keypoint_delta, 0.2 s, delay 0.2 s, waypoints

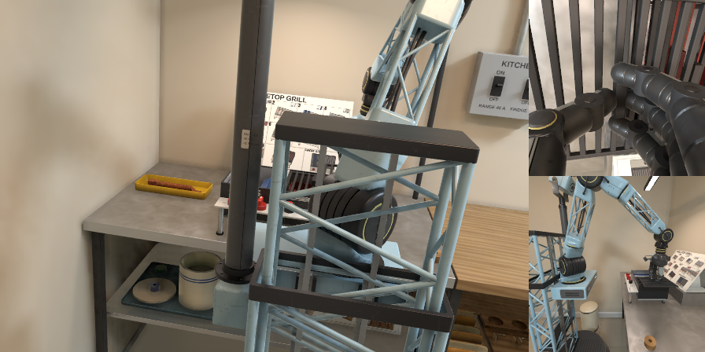R 321 454 1434, -13 99 3, -98 -13 17, 5, tips 0 -12 175, 30 3 176, 0 17 180, -30 2 176. Base. Camera 671, 3 33 94, 100 -8 0

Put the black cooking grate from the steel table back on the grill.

R334499531507500499517504497t500524487i500496498m500472487r500497499 B500500500
